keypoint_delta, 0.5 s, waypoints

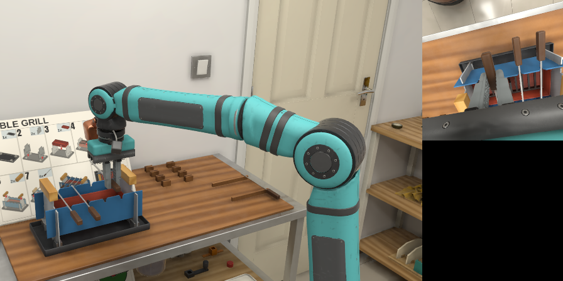R -229 552 1140, 0 100 1, -84 1 -55, 13. Camera 742, 2 35 94, 100 -6 0

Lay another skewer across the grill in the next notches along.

R492549495490500492511500506
